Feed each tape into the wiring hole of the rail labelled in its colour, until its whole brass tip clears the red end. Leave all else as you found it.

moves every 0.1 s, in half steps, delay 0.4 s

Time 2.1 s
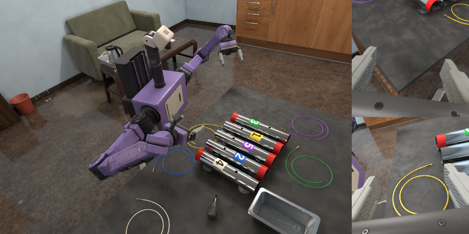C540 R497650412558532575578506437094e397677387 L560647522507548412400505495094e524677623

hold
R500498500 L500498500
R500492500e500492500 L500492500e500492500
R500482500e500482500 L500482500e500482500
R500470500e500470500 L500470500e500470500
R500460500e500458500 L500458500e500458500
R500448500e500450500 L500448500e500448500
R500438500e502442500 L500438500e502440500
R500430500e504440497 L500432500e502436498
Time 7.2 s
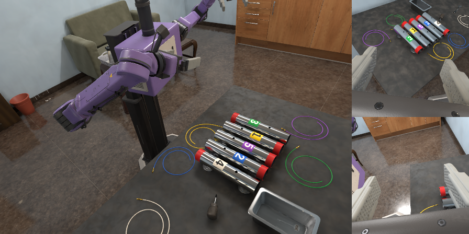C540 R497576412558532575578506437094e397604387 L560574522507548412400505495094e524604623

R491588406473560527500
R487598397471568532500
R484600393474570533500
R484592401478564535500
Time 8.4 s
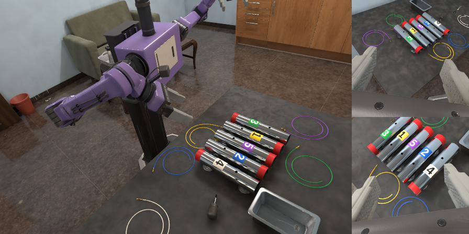C540 R494607380571569512516500401094e383606397 L560574522507548413400505495094e524604623

B500500498
B502500491
B504500481
B506500470
B508500461
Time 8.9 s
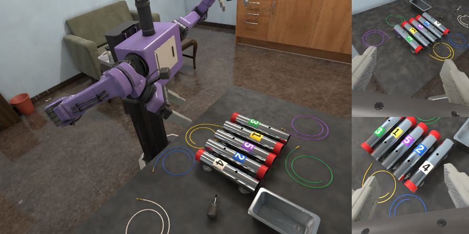C540 R493608379570571509513500401094e383606397 L560574522507548413400505495094e524604623

B510500451
R498500498 L500500498 B512499442
B513499434
L499500496 B515499428
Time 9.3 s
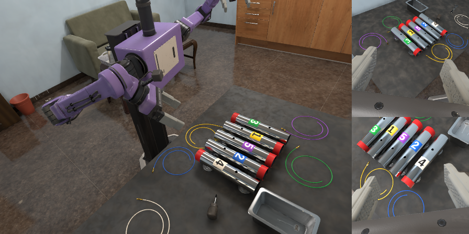C540 R487607376571571505508499400094e379606399 L562574515502548412400505500094e530604619

R498500498 B516499423
B517499418
B517499414
R498500500 B518498412
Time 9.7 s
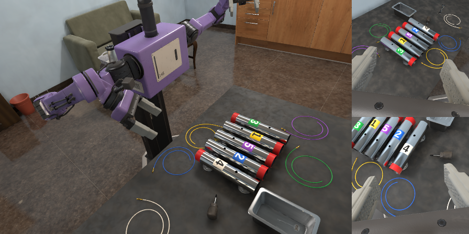C540 R468607368571571494491500400094e366606408 L565574493488548413402505517094e549604602

B518498411
B518498412
B517498415
B517498417
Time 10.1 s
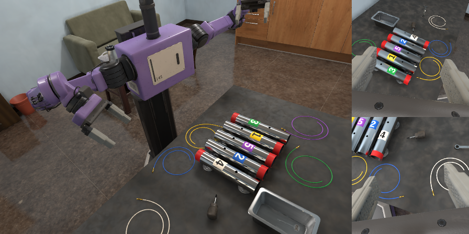C540 R440607363567571478469500405094e350606425 L563574462468548418408505539094e572604573

B516499421
B515499427
B514499433
B512499440
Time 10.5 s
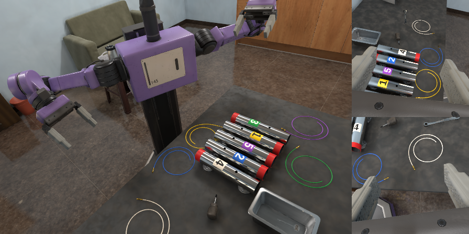C540 R413608364561571464449500414094e338606447 L554574435452548427418505557094e589604537

R502500500 B511499448
B509499458
B507499468
L502500502 B504499478
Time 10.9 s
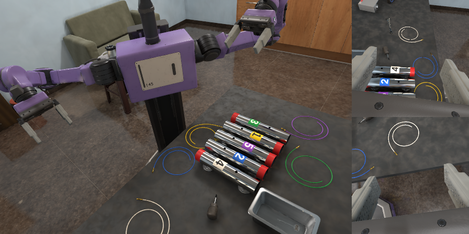C540 R388608371552570452433500426094e331606467 L541574410438548438432505573094e596604503

B502500488
R502498500 L503498506
L503498504
hold
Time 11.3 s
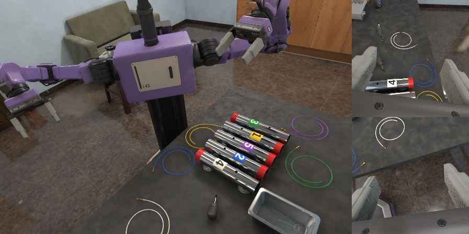C540 R373608377546571446424500436094e330606479 L530574396430548447442505581094e596604482

hold
R500500500
hold
L500500500
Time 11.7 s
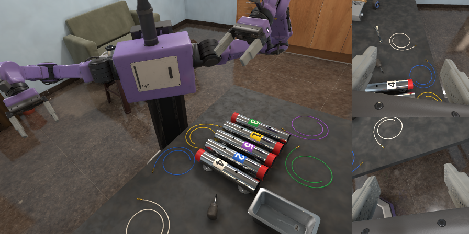C540 R372607378545570445423500437094e329606481 L529573396429548448443505582094e596604479

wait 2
L491510496500504500460
L480520490502508498460
L461542479503514495460
L443560466505520493482
L425582455506526491500
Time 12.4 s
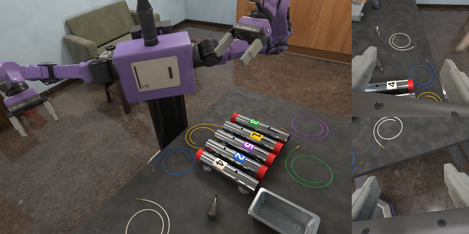C540 R372607378545571445423500437094e329606481 L529573396429548448443505582094e596604479

L409598446508532488500
L400610443508536488500
L395616440508538488500
L395616440508538488500
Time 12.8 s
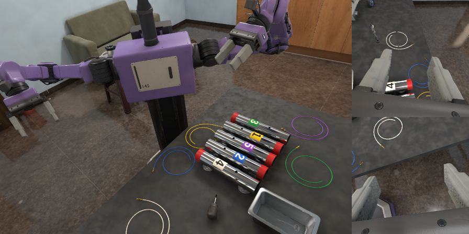C540 R372607378545571445423499437094e329606481 L524578393427550453448505585054e596602477

L395618438506538487500
L397616438506538487500
L397616438503538485500
L397616438503538485500
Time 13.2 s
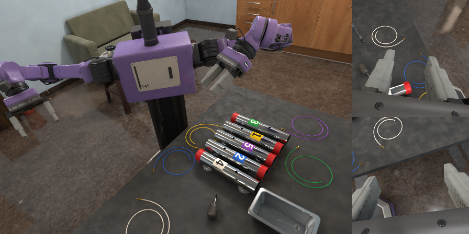C540 R372607378545571445423499437094e329606481 L510594385424556469465504594046e595593468

L395616436503538485500
L395614436501538486500
L392612435501538486500
L394612434499538484500
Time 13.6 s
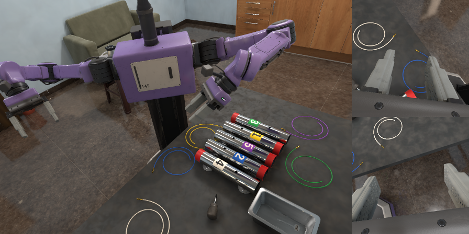C540 R372607378545571445423499437094e329606481 L496609377423562485483503598046e587584449

L394612434499538484500
L397614436497538484500
L401612437495536487500
L410606443496534489500
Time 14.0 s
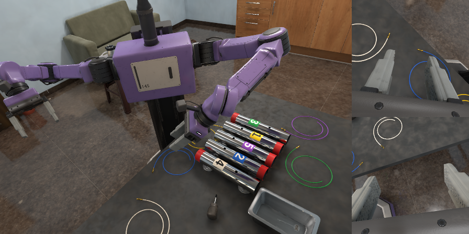C540 R372607378545571445423499437094e329606481 L478629365428569504506501600046e572583427

L422596451494530489500
L438574463495522493500
L454554474495516495500
L474530482
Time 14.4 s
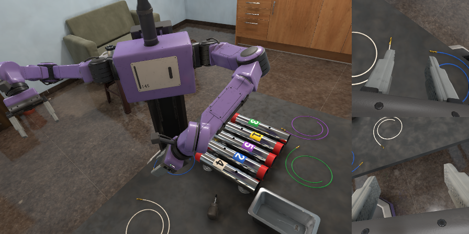C540 R372608378545571445423499437094e329606481 L462646356436575518527499596046e549590410

hold
hold
hold
L500500500
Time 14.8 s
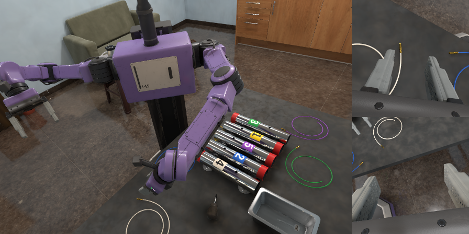C540 R372608378545571445423500437094e329606481 L452660349443578525540500592046e528600404

hold
L500500500500500500476
L496508501500496500500
L494520501500494500500
L490540502500490500500
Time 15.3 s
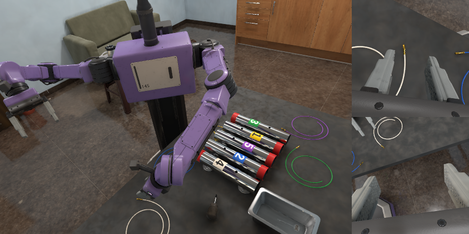C540 R372608378545571445423500437094e329606481 L450661348444579526542500591046e525602404

L490558502500490500500
L490570502
L494572501500494500500
L496564501
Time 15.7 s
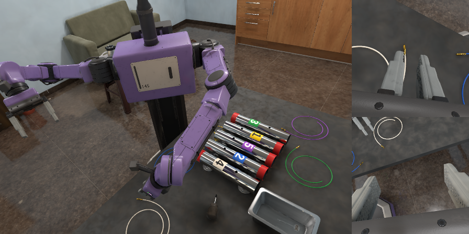C540 R372607378545571445423500437094e329606481 L450663348443579524540500592022e525602404

L498552500
L500542500
L502532500
L502524500
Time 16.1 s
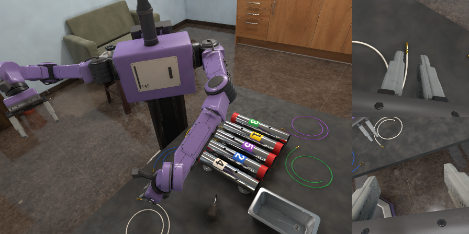C540 R372607378545571445423500437094e329606481 L448672348442579522536500593022e525607404

L500516500
L500510500
hold
hold
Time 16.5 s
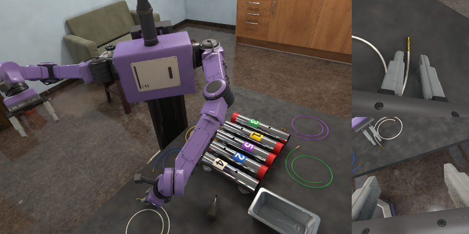C540 R372607378545571445423500437094e329606481 L448679348442579522536500593022e523612404

hold
hold
L500506500500500498478
hold
L498506500
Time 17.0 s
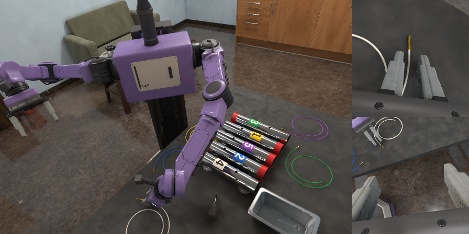C540 R372607378545570445423500437094e329606481 L448681348442578522535500594022e522613404

hold
hold
hold
L498494500
L498480502
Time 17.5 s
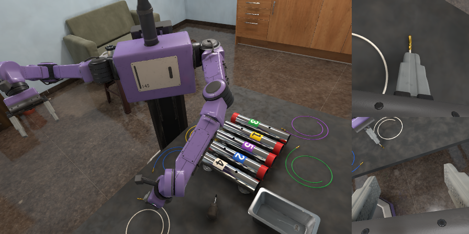C540 R372607378545570445423499437094e329606481 L449681348442579522535500594000e522612404

L498452502e511464496
L500422502
L503398504497500496500
L505382505496500491500
L506372509495500485500
L508366513494500481500
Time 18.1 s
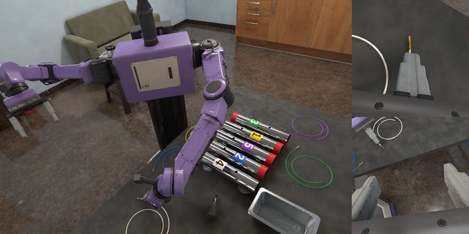C540 R372608378545571445423500437094e329606481 L448679348443579522536500593000e523611404

L511362516492502477500
L512360518491502475500
L513358518491500473500e483396530
L513360516491500473500e474402533
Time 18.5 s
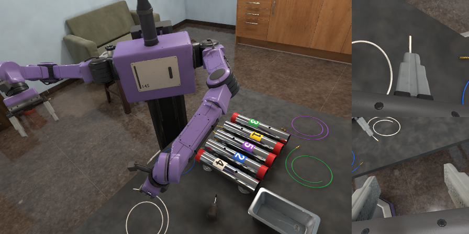C540 R372607378545571445423500437094e329606481 L449662349445581520535500594000e527599404

L511366516491500475500e468412534
L511376514492500477500
L508398513492500481500
L508424509495500487500
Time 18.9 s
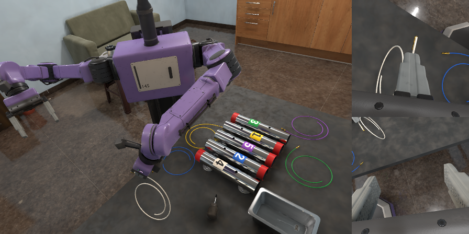C540 R372607378545571445423500437094e329606481 L450641351456588516536500593000e527584407

L505456505
L503478504499500496500
hold
hold
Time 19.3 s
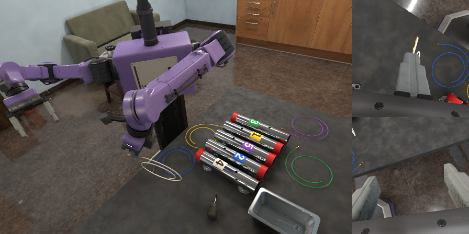C540 R372608378545571445423500437094e329606481 L452621353467594512535501594000e522571412

hold
L500500500
hold
hold
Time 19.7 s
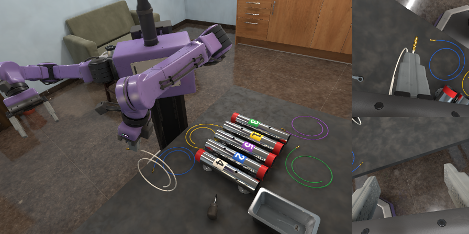C540 R372608378545571445423500437094e329606481 L453615354471595511535500594000e521568414

hold
hold
L514500501500496498500
L531502504499490494500
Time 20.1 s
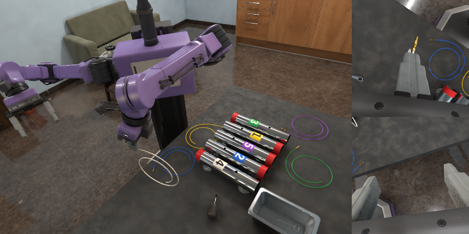C540 R372607378545571445423500437094e329606481 L453615354471595511535500594000e521568414

L561504509498478490500
L588506514497466484500
L619508519496454480500e590452544
L640510523496446476500e594448556
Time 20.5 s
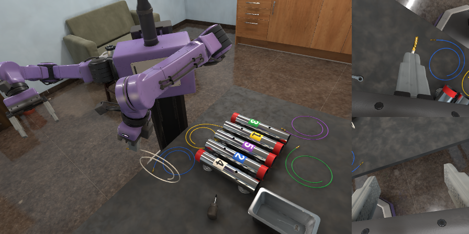C540 R372608378545571445423500437094e329606481 L453615354471595511535500594000e521568414

L653510527497440474500e591450563
L660510529501438473500e583456564
L662510531503438473500
L664512531507438472500
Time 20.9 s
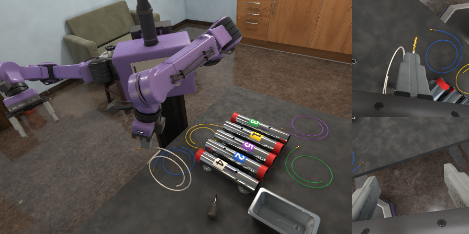C540 R372608378545570445423500437094e329606481 L464616355476597505521500598000e530564417

L665512533509438472500
L661514533511438472500
L646520532509442474500
L627530527510450478500e528492529
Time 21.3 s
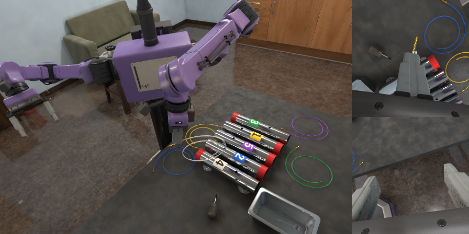C540 R372607378545570445423500437094e329606481 L488618359489599499489500599000e544556427

L595548521509464482500e521500514
L566566514508476488500e514508499
L536584510504492491500
L519592503503504495500
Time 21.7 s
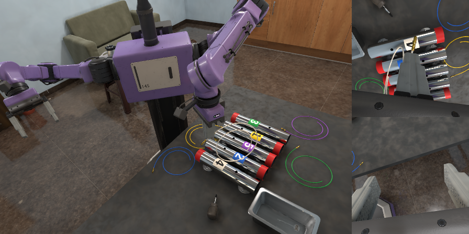C540 R372607378545570445423500437094e329606481 L512620364502600502458500591000e553554435

L512592498500518498500
L515586493500528500500
L523576490500540500500
L528566487500548500500
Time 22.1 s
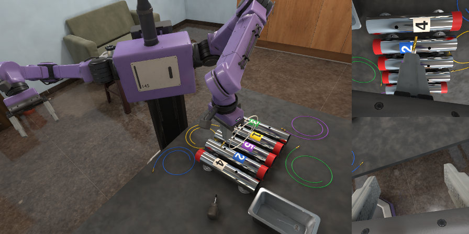C540 R372607378545570445423500437094e329606481 L525629367509599507443500582000e556554436

L532558484500554500500
L533550480498556500500
L532540478498556500500
L530532476500554500500
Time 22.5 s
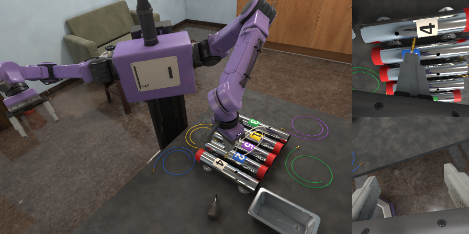C540 R372608378545571445423500437094e329606481 L527643366511599506454500589000e559559433

L528526476500550500500
L525522479500544500500
L519516484500534500500
L512510490500524500500
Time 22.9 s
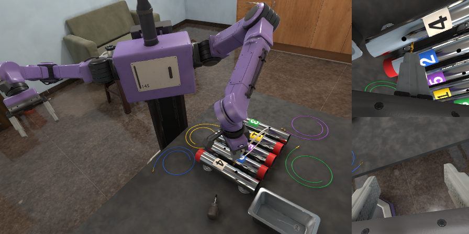C540 R372608378545571445423500437094e329606481 L532651364512599502481500598000e561563431

L507506493500514500500
hold
L502500498
hold
